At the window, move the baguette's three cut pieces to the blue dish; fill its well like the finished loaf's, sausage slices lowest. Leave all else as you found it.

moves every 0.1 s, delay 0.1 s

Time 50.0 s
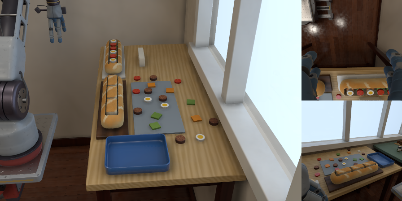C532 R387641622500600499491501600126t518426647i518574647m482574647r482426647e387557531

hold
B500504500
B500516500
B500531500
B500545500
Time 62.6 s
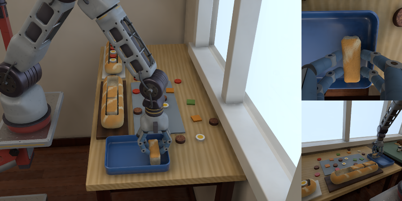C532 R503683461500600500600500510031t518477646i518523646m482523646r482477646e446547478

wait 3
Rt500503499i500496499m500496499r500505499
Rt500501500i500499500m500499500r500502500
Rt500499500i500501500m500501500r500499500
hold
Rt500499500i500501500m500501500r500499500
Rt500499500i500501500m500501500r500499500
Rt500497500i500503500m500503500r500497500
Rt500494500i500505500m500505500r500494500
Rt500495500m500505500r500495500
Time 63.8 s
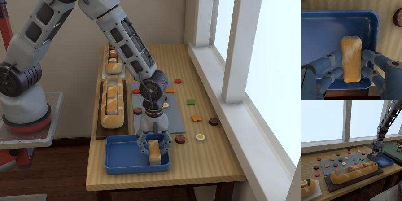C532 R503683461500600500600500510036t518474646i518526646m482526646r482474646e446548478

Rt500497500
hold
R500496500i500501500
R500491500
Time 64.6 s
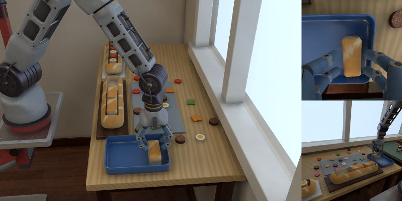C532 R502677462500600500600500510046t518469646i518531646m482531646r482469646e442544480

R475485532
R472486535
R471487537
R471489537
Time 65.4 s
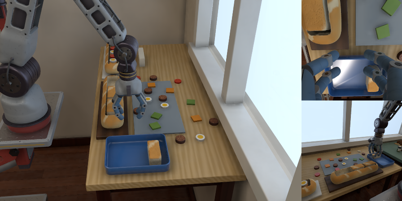C532 R479666492500600500600500510046t518469646i518531646m482531646r482469646e419531495

R472496536
R473498534
R477501528
R482504522
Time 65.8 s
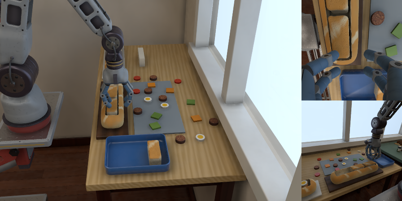C532 R467664507501600499600499510046t518469646i518531646m482531646r482469646e408528500

R488507515
R493508508
R498505503
hold
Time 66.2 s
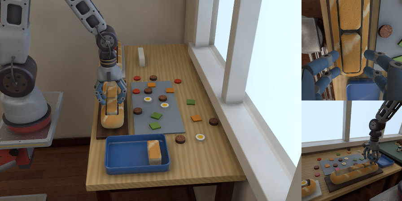C532 R461667514500600500600500510046t518469646i518531646m482531646r482469646e407528502

hold
R500500500
R500501500t500498500i500502500m500502500r500498500
R500506501t500497500i500503500m500503500r500497500
R500510502
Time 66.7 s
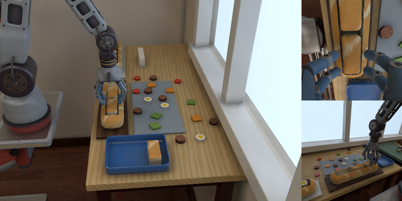C532 R461667514500600500600500510046t518469646i518531646m482531646r482469646e407528503

R499512501
R500511500
R500508500
R500504500
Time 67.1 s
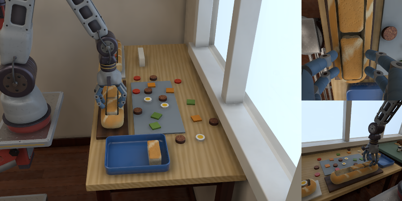C532 R461672515500600500600500510051t518466646i518533646m482533646r482466646e412529504

R500502500
hold
hold
Rt500501500i500499500m500499500r500501500
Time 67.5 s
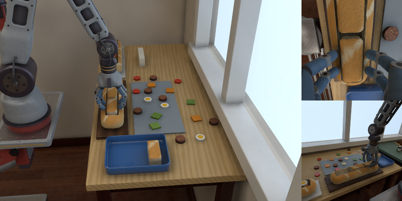C532 R461673515500600500600500510051t518466646i518533646m482533646r482466646e414529504

Rt500505500i500495500m500495500r500505500
Rt500508500i500492500m500492500r500508500
Rt500511500i500489500m500489500r500511500
Rt500502500i500497500m500497500r500504500
Rt500504498i500492498m500493498r500507498
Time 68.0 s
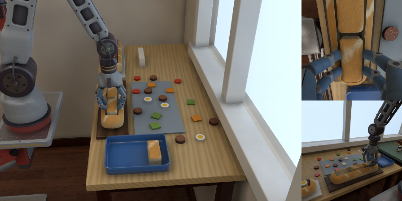C532 R461673515500600500600500510038t518474647i518527647m482527647r482473647e414529504

Rt500504498m500493498r500507498
Rt500507499i500491498m500491498r500509498
R500499500
R500496500t500506499
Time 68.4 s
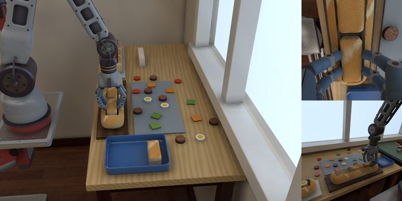C532 R461673515500600500600500510035t518474646i518525646m482525646r482474646e414529504

R500492500
R500485500
R500477499
R501472491
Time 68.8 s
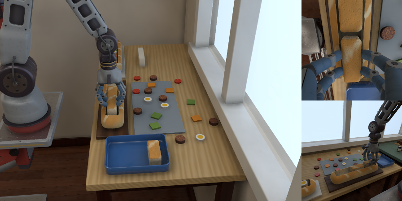C532 R461668515500600500600500510032t518476646i518524646m482524646r482476646e410528503

R504471481
R507480466
R509491453
R510499447
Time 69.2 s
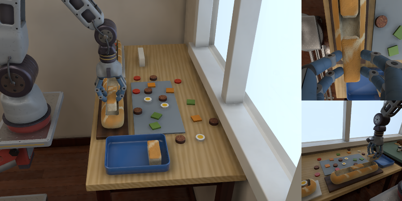C532 R463658504500600500600500510031t518476646i518524646m482523646r482476646e399526499

R510503446
R510507446
R510509447
R510511449
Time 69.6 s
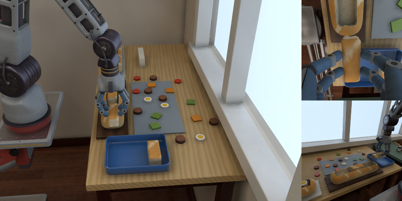C532 R467659481500600501600500510031t518476646i518523646m482523646r482476646e404527494

R509513452
R507515461
R506515470
R504514481
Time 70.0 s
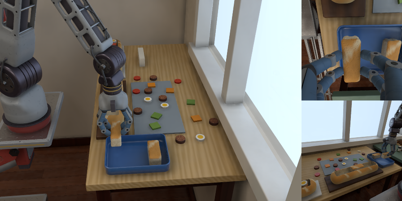C532 R470665462500600501600500510031t518476646i518523646m482523646r482476646e413530485

R502512490
R501507496499500500500
hold
hold
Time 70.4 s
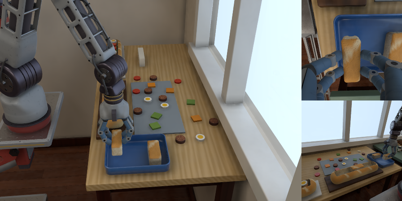C532 R471669458500600500600500510031t518476646i518523646m482523646r482476646e419532481

hold
R500506501
R500514501
R501522500
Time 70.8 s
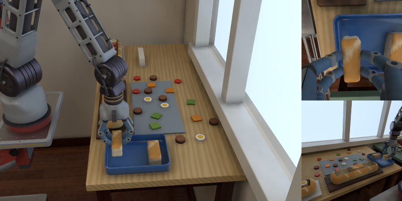C532 R471671458500600500600500510031t518476646i518523646m482523646r482476646e419532481

R500526500
R500524500
R500518500
R500512500
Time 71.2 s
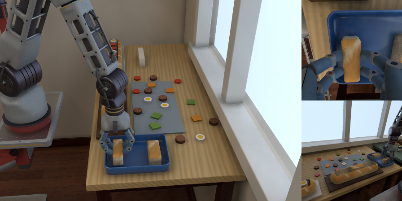C532 R471681458500600500600500510031t518476646i518523646m482523646r482476646e428536478

R500507500
hold
hold
hold
hold
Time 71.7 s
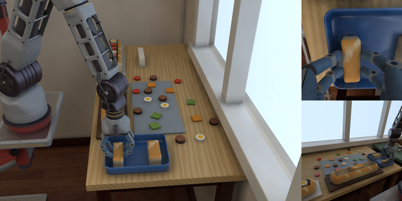C532 R472684458500600500600500510031t518476646i518524646m482523646r482476646e431538476

Rt500503499i500496499m500496499r500505499
Rt500501500i500499500m500499500r500502500
Rt500499500i500501500m500501500r500499500
hold
Rt500499500i500501500m500501500r500499500
Rt500499500i500501500m500501500r500499500
Rt500497500i500503500m500503500r500497500
Rt500495500i500505500m500505500r500494500
Rr500495500
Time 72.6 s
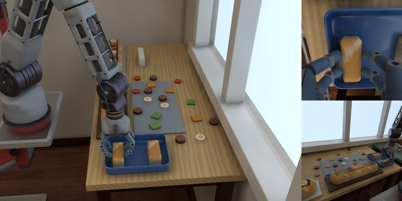C532 R472684458500600500600500510038t518473646i518527646m482527646r482473647e431538476

Rr500497500
hold
R500496500i500501500m500501500
R500490501
R499483503
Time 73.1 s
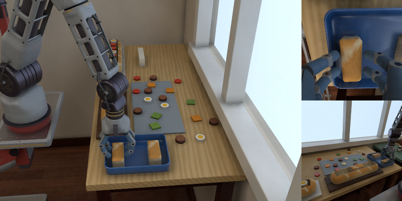C532 R472683458500600500600500510045t518470646i518530646m482530646r482469647e430538477

R499478507
R497477520
R495480534
R493483543
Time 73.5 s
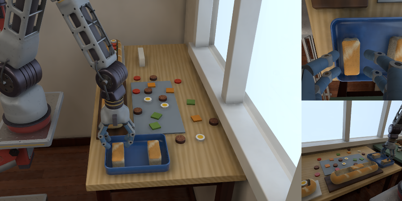C532 R471674462500600500600500510045t518470646i518531646m482531646r482469647e422533482

R492486548
R492488550
R492489550
R492491551
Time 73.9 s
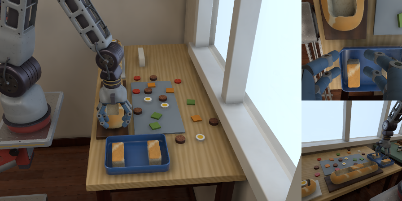C532 R468668482500600499600500510045t518470646i518531646m482531646r482469647e413529492

R491492551
R492493551
R492495552
R492497552
